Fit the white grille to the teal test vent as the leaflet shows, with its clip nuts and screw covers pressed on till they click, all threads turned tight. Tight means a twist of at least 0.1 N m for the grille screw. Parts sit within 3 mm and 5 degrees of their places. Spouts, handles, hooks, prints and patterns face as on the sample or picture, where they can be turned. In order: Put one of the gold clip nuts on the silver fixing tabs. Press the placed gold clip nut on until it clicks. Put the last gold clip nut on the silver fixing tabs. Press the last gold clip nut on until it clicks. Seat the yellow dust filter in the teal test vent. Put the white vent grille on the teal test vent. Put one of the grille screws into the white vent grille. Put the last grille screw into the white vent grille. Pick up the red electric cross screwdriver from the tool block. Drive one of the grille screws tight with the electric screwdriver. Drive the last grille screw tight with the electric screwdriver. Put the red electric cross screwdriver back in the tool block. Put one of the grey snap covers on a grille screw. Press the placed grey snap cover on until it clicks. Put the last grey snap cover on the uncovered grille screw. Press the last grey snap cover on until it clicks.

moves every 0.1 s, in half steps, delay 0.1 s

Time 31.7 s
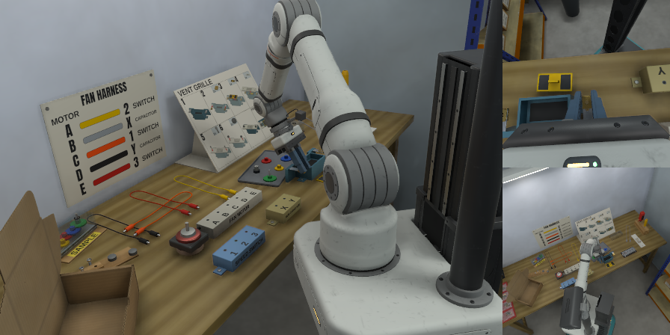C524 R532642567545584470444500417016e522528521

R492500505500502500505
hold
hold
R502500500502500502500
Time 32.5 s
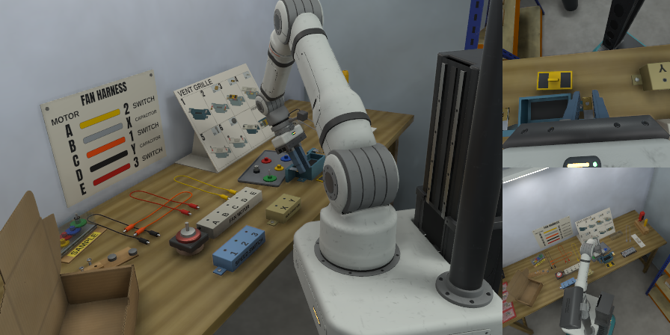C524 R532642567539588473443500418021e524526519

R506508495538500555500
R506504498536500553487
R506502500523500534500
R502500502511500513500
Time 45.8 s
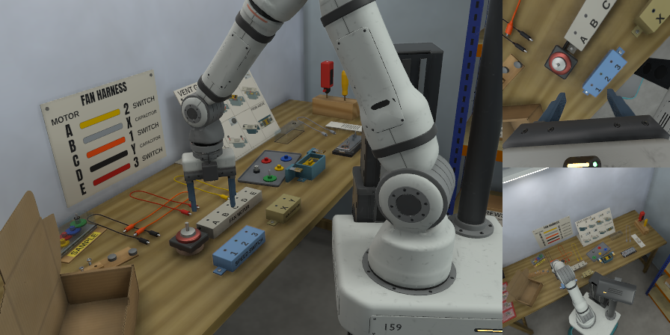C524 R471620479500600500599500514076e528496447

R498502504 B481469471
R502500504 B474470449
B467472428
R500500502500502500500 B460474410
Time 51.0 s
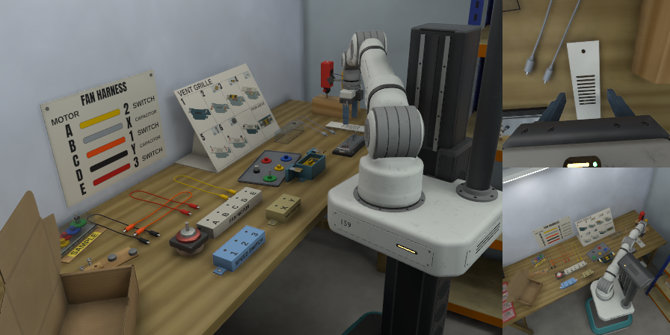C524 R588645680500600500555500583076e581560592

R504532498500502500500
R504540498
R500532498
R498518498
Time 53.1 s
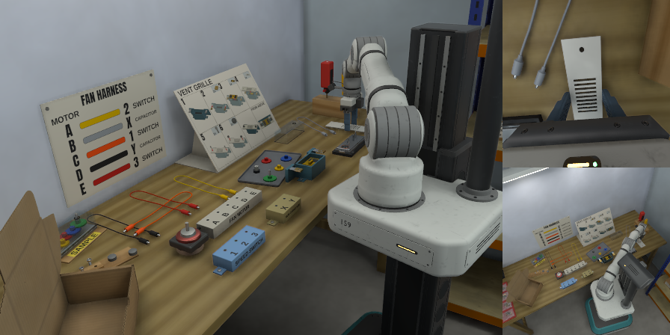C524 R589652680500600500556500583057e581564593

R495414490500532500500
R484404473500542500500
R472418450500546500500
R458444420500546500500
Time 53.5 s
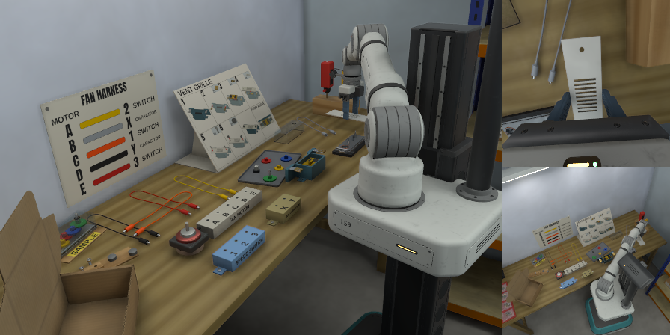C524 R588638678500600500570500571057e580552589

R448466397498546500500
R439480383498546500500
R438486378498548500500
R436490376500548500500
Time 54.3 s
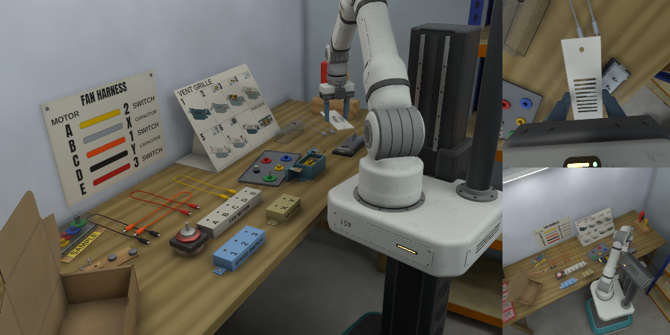C524 R565629634500600500599500512057e569512562

R436504376498548500500
R436506376498548500500
R438508376498548502500
R440510381500546502500
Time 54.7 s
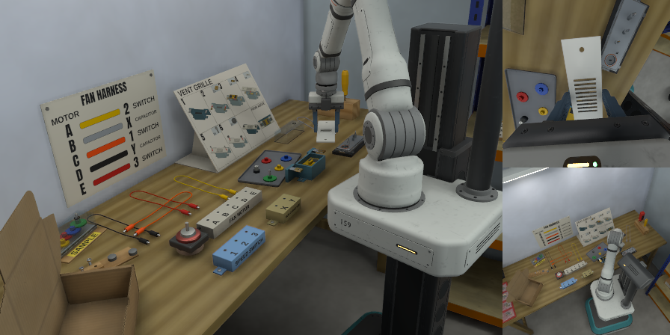C524 R552630609501600500598499479057e563502548

R443512389500544502500
R458526420498538500500
R478540456498530500500
R491534483498518500500
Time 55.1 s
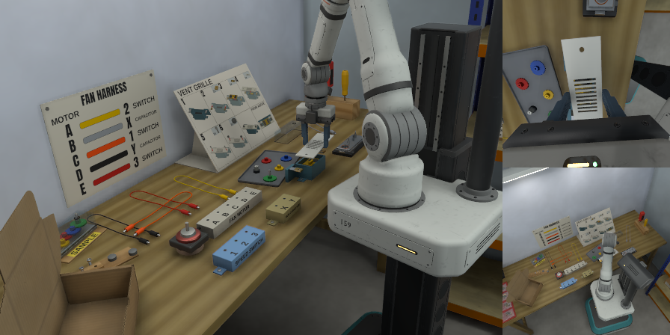C524 R542633587500600501587500451057e558498538

hold
hold
hold
hold
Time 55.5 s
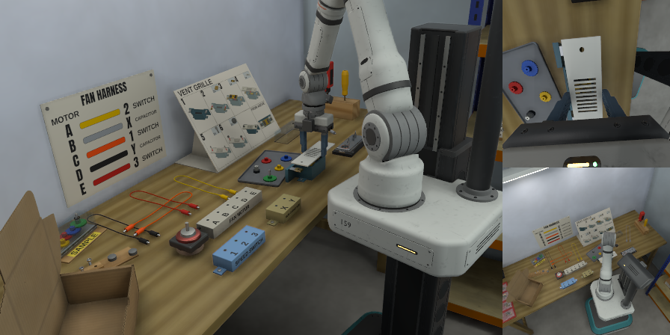C524 R540637585501600500583499444057e557499540

hold
R491510507
R485520513502500500500
R485524511
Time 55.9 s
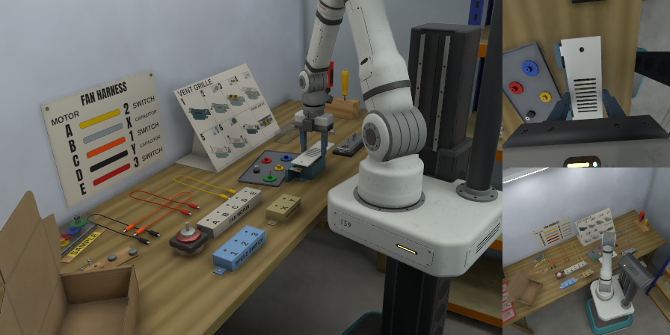C524 R540638585500600500583500444057e556500541

R492520505
R498516502
R500516500
hold
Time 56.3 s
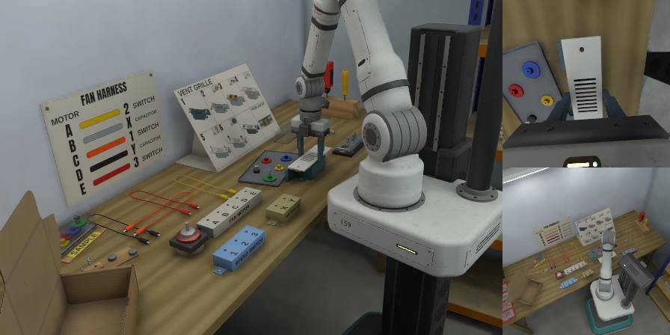C524 R538642587500600501583500444057e554502545

R500506500
hold
hold
R500506500500500500511
hold
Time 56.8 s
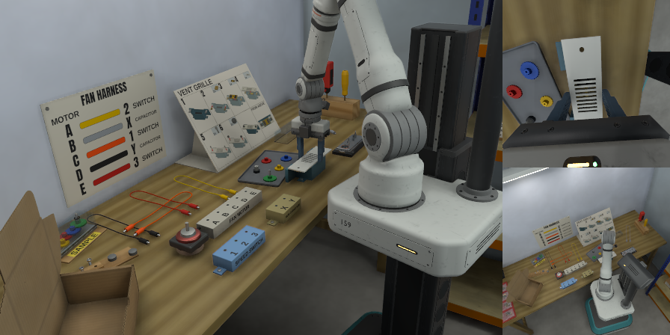C524 R538643587500600500583500444057e554503546

hold
hold
R500494498
R500486500
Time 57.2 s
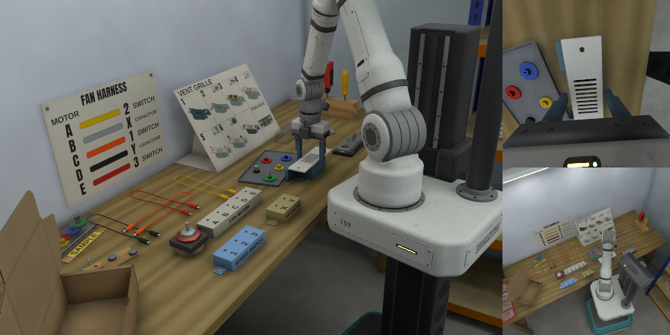C524 R538643587501600500583500444068e553503546

R485468489500496500500
R458444470500490500500
R428432446500484500500
R407434430500478500500
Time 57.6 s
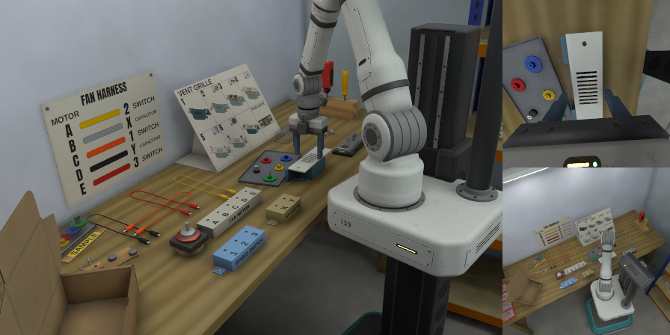C524 R535637585500600500584500446068e554500540

R396444423500474500460
R388454419498474500460
R387464414496474500460
R385470414496474500460
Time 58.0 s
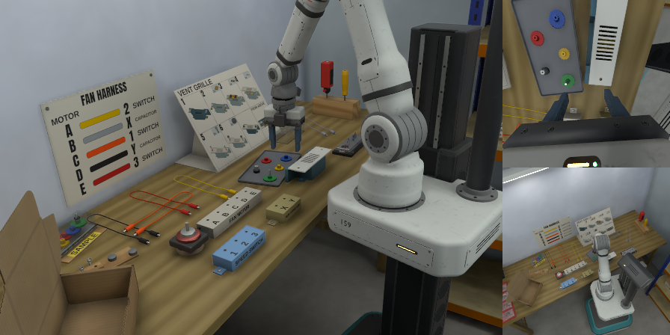C524 R515625570501600501592499461061e550494525

R385476414496474500468
R383480412496474500500
R383486412496472502500
R383488412496472502500
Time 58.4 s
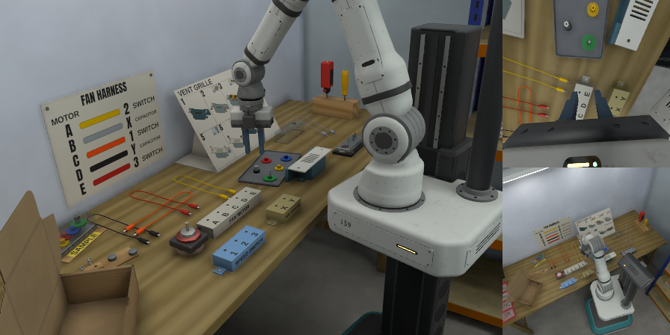C524 R492620553502600499598498478025e543494517

R383492412496474500500
R383496412496474500500
R383500412496474502500
R383504410496474502500
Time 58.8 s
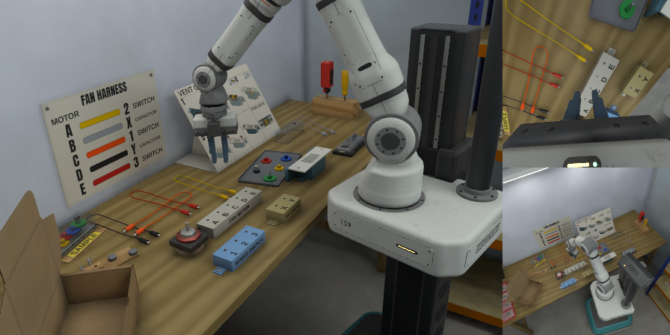C524 R469618535503600498600497497020e531498512

R383506410496474502500
R383510410496472500500
R385514412496472500500
R385518410496474502500
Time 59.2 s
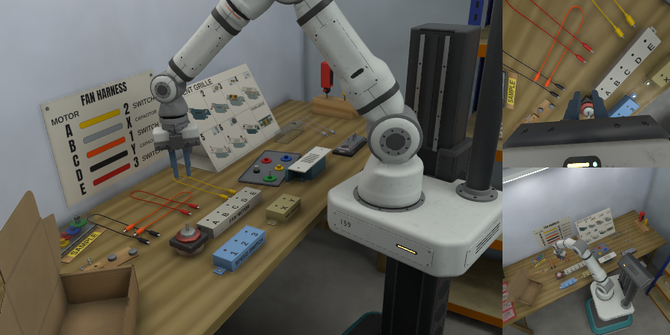C524 R445618517503600497599497516020e517505506

R385524410496474502500
R387528410496474502500
R391536413496474502500
R393544413496474502500
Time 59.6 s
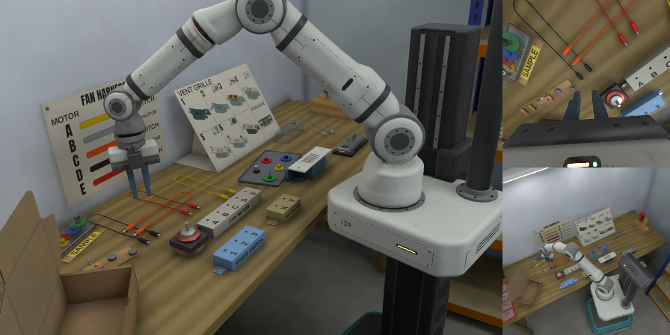C524 R422622499504600495594498534020e500519499

R399554415498474502500
R406566418498474502500
R427572432498478504500
R452570450498486504500
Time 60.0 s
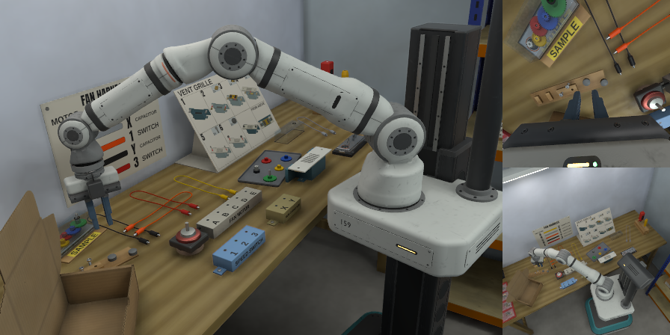C524 R402632482505600494586498550020e485540490

R476550472500494502500
R491526489
hold
hold
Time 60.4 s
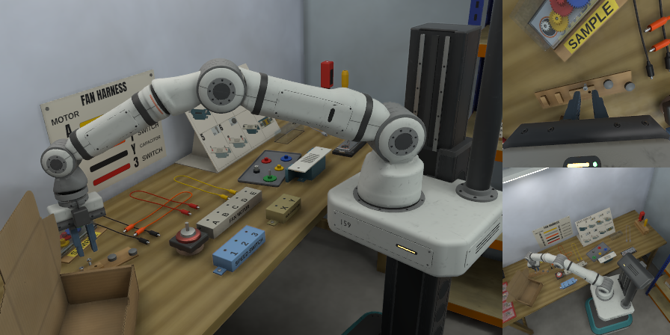C524 R395642475505600495583499556020e480553486

hold
hold
hold
R500498502
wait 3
R498514500
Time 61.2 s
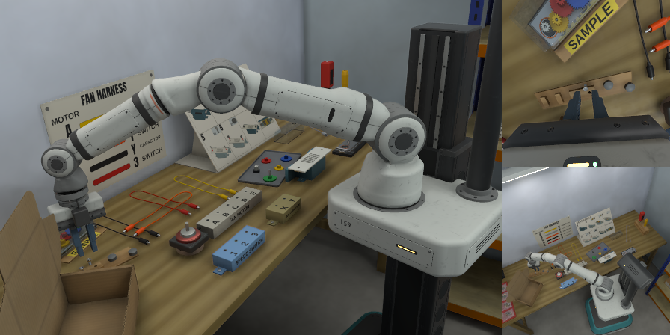C524 R395642475504600494583500556020e480553487

R498528502500498500500
R498534502
R498526500
R500516500
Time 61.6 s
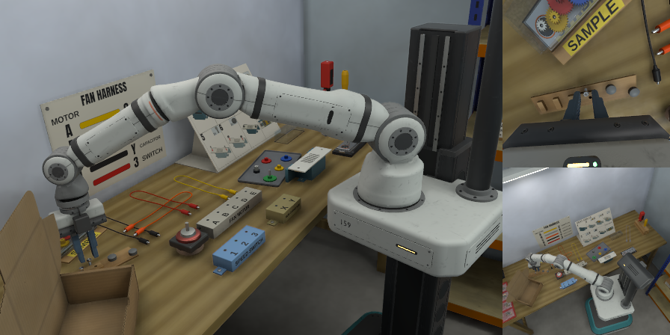C524 R395647476504600494582500557020e479556487

hold
hold
R502498500500500500480
hold
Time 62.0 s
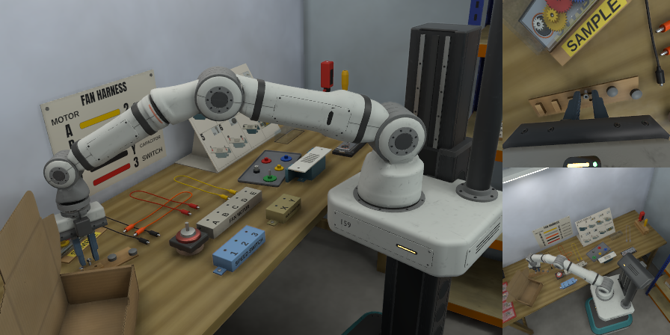C524 R395649476504600494582500557020e478557487

hold
hold
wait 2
R500484500
R502466504
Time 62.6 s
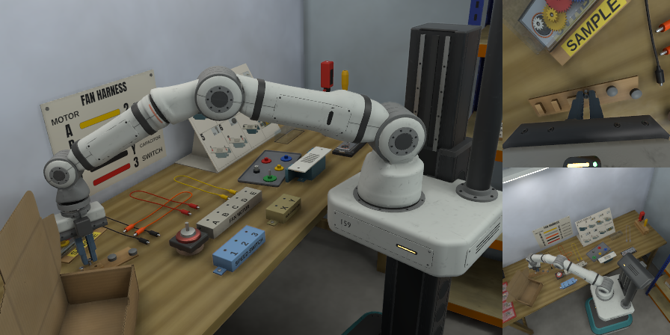C524 R395649475504600494582500557010e478557487

R518438524
R540424547500496500500
R566420572498494502500
R587432583498494500500
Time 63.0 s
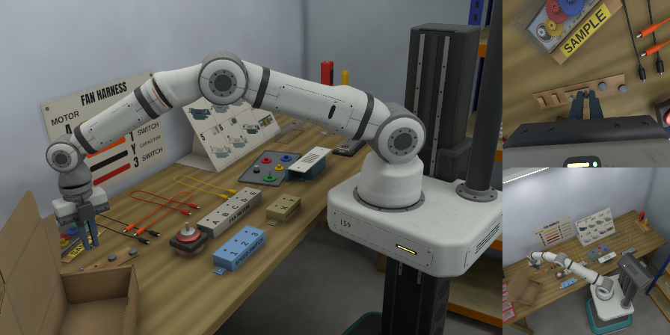C524 R398638480504600494582500557010e482546489

R599446590500494500500
R603456593502492498500
R607466593502490498500
R609474593500492498500
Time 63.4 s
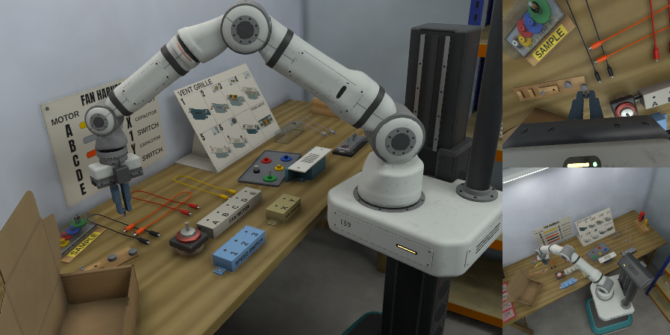C524 R417627497503600494579501561010e496524498

R611478593500492498500
R611482593500492498500
R611486593502492498500
R613490594502492498500
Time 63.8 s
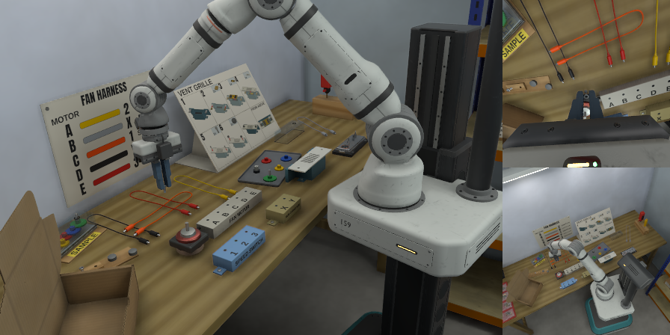C524 R440622516504600494575501566010e511510506

R613492594502492498500
R613494594500492498500
R611496593500492498500
R613498594502492498500
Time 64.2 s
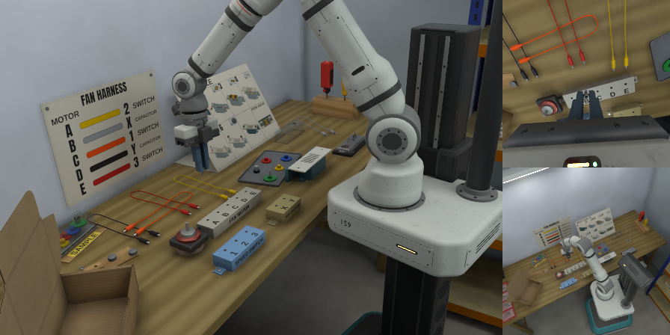C524 R462620534504600494572501570010e525501513

R613500594502492498500
R613502592502492498500
R613504594500492500500
R613506594502492500500
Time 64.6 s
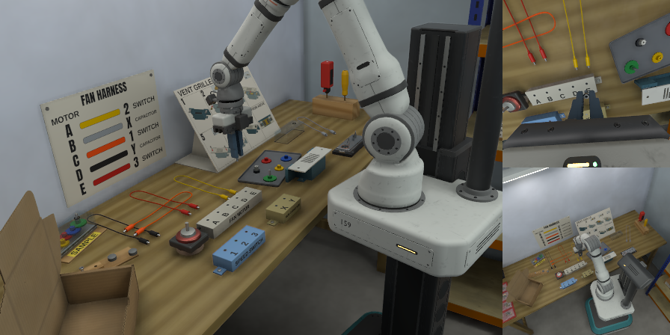C524 R485620552505600495568500574010e537497519

R613508594502492498500
R613512594502492498500
R613514594500492498500
R615516594500492498500
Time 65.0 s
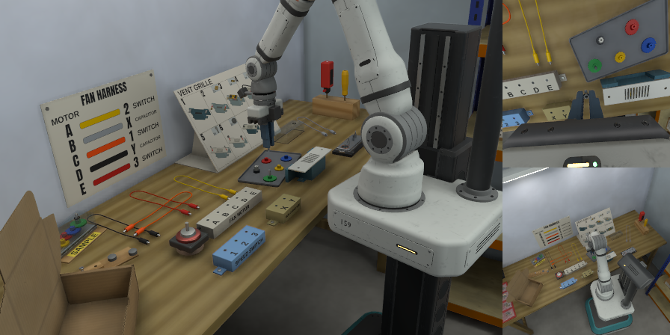C524 R508622570505600495564501577010e547496526

R613520594502492498500
R611524591502492498500
R609528589502492498500
R603530585500494498500
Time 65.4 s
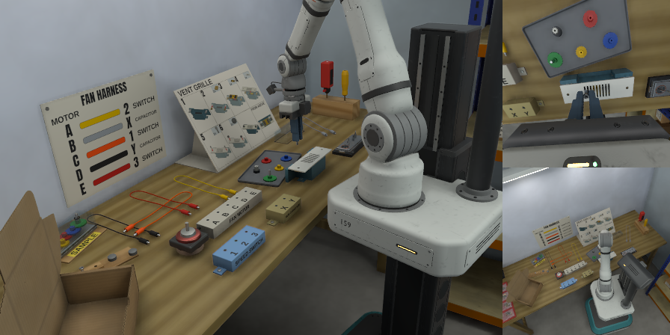C524 R531626588505600495559501581010e554498536

R584530571500496498500
R560526553
R532518531502498498500
hold
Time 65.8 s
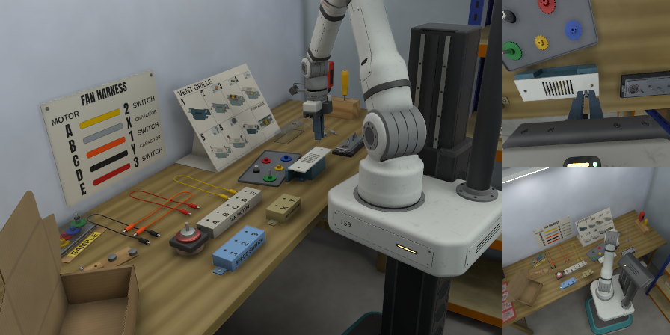C524 R548631602506600495557501582010e560502547

hold
hold
hold
R500514500
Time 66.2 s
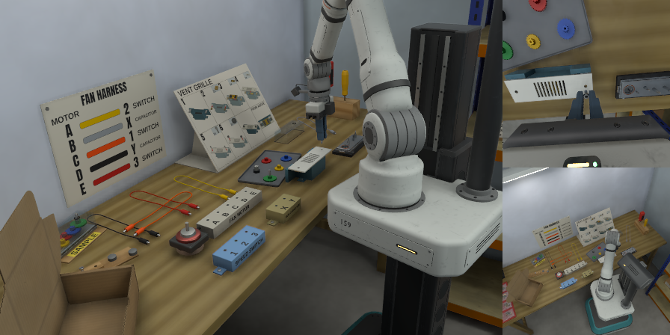C524 R550632603506600496556500583010e560503548

R500530500
R502534500
R502526498
R500520498
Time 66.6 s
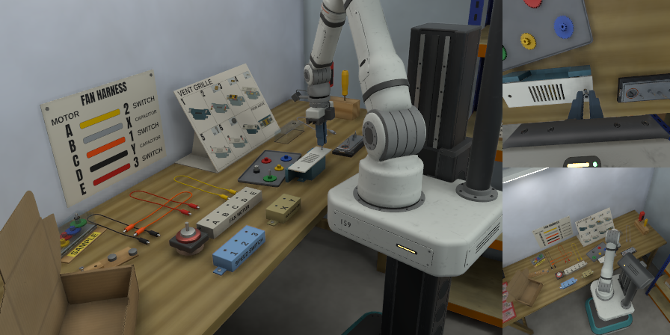C524 R550637604506600496556500583010e559505551

R500522498
hold
R500506500
R500500500500500502500
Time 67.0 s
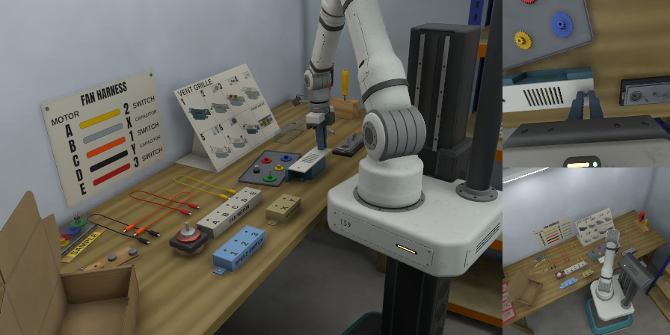C524 R550641603506600496556500583010e559507554

hold
hold
hold
R500498500500500500510
hold
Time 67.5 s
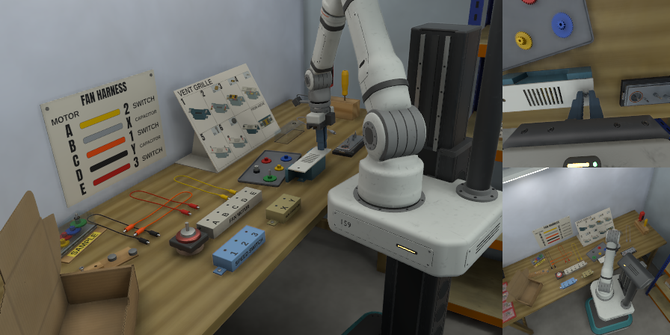C524 R550641603506600496556500583010e559507554

hold
hold
R500496500
R500486500
R483466489500496500500
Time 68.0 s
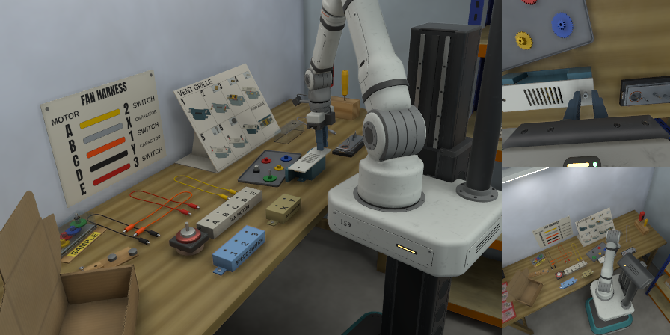C524 R550641603506600496556500583020e559507554

R457444466500488500500
R427434440498480500500
R406440422498474502500
R395454413496468502500
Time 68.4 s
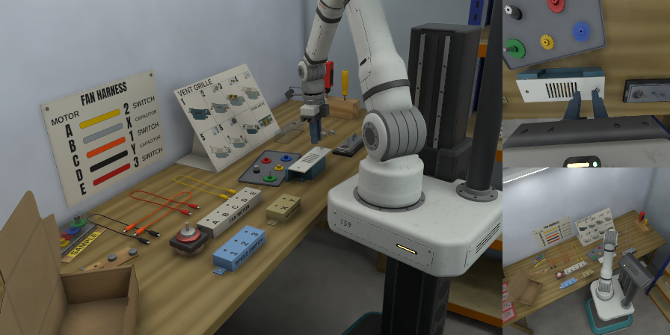C524 R542631597506600496550500587020e557501544

R389464407496466504500
R385472406494466505500
R383478404491466509500
R383484404491466509500
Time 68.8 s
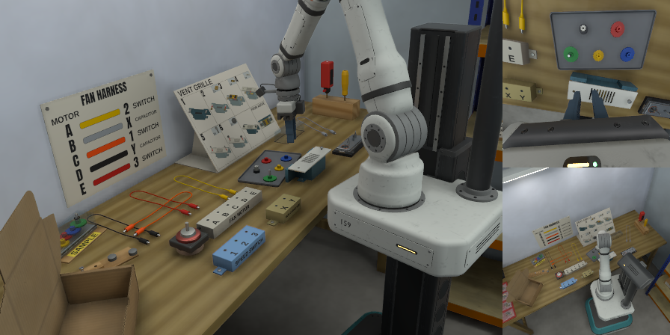C524 R521623579505600495529503596020e551496530

R384488402491468509500
R384492402493468509500
R381494404493466511500
R381498404493466511500
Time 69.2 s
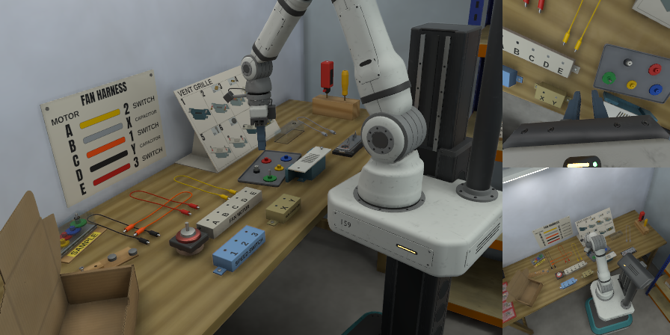C524 R497620560501600491506509599020e544495522

R382500402493466511500
R384504402493466511500
R384504402493466513500
R384506402493468513500
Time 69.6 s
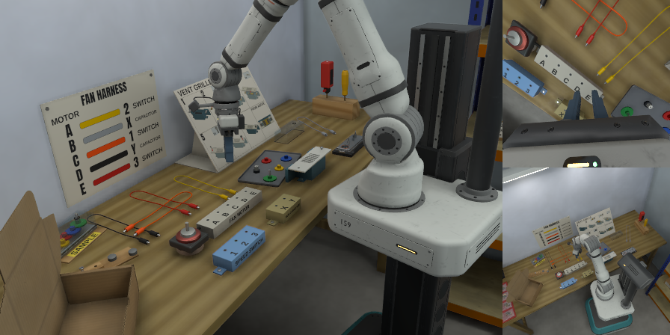C524 R474620541497599487482512598020e534498517

R384508402495468514500
R384512402495468514500
R384516402495466514500
R384518402495466514500
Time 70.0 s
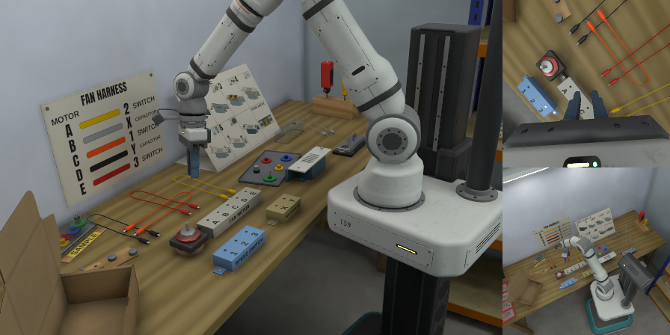C524 R451621521492598482459513590020e522503511

R386520402497468514500
R386522402497468514500
R386526400497468516500
R388530402499468514500
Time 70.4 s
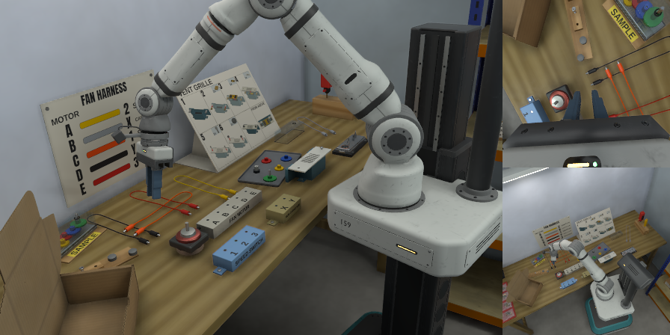C524 R428625502489597478439511578020e508512505

R390536403501468514500
R395542405501468512500
R401552408503468510500
R418556419503474508500
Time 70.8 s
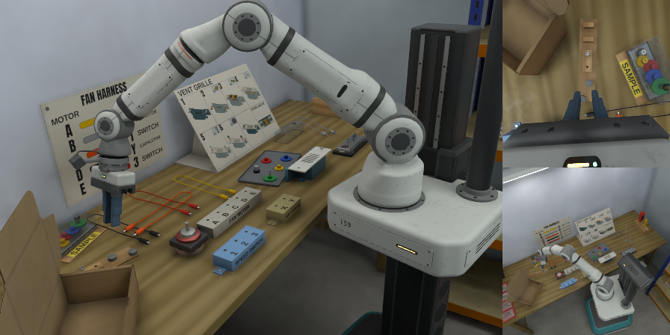C524 R407631482486596475422505562020e493527496

R443556437502484506500
R467542463500492504500
R485522485
R496506498500500502500
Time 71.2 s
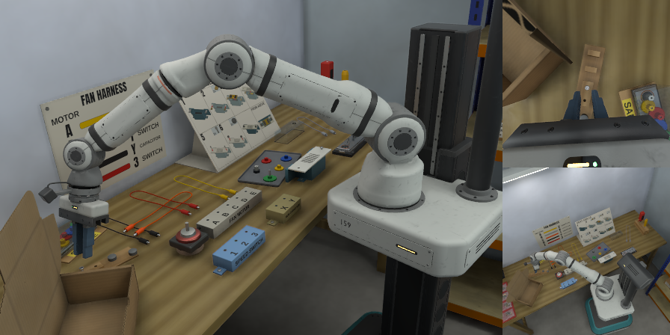C524 R394641469486596475414501551020e484542489

R500500502
hold
R498504500
R495514494
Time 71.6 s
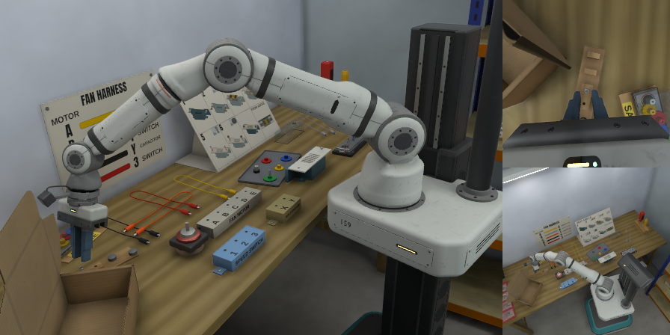C524 R393642469485596475414500551020e484543489

R493526487
R495534490
R498530496
R500518500
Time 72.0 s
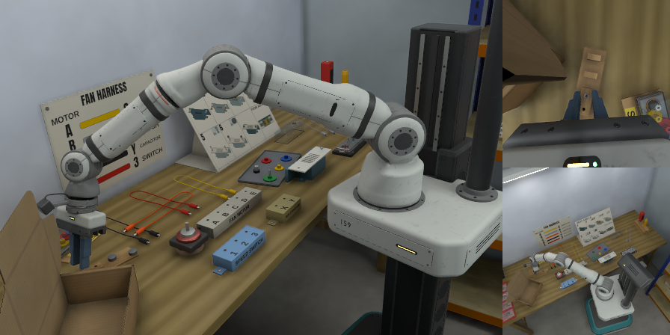C524 R392646467485596475414500551020e482546488

hold
hold
R500498500500500500480
hold
hold
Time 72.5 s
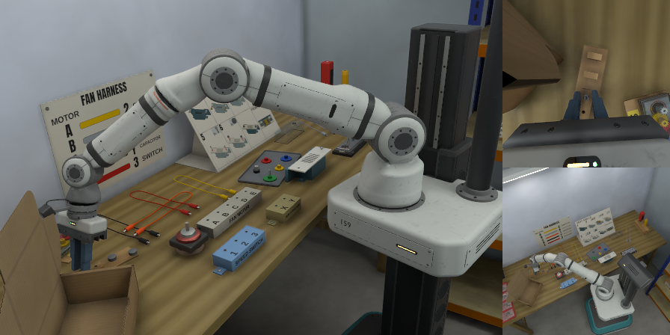C524 R392649467485596475414500551020e481548488

hold
hold
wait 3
R500484500
R504464504
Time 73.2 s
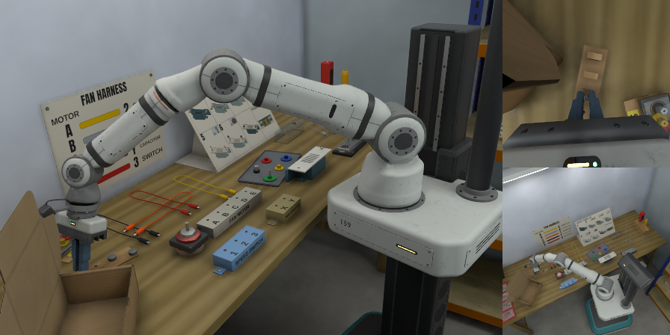C524 R392649467485596475414500551010e481548488

R518438522
R538422545
R565418568
R586426579500502500500
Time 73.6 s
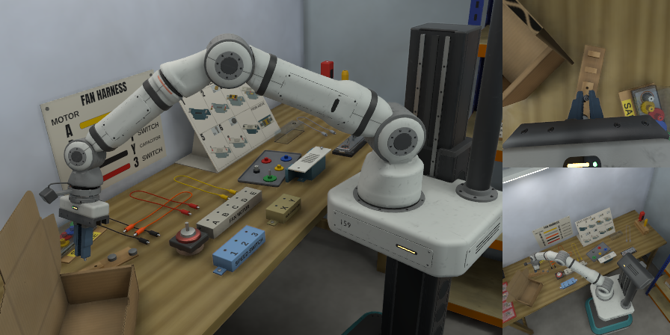C524 R396638471485596475414500551010e486538490

R599442584
R605454587500502498500
R609466587500502498500
R611474587
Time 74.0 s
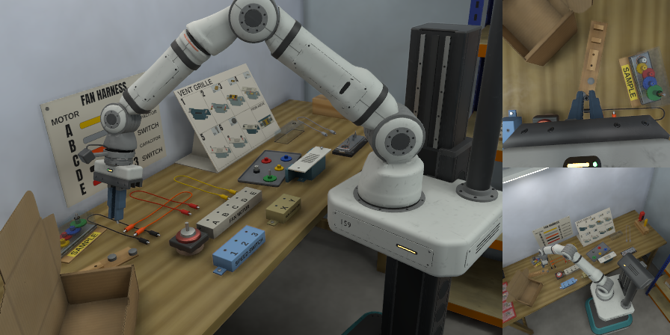C524 R415626487484595475415500553010e501519499

R613480588502502498500
R615484588
R615488588500502498500
R615492588
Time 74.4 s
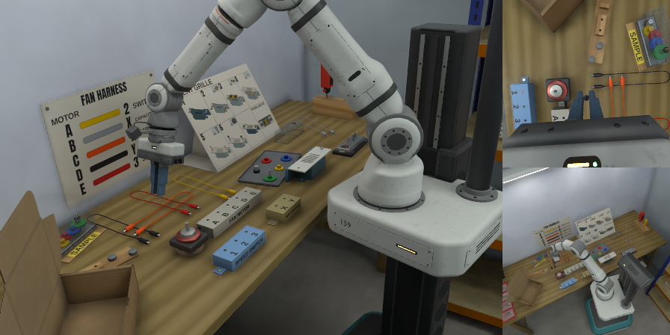C524 R437621505484596475416500554010e516506506

R615496588500502498500
R617500586
R617502586502502498500
R617504588
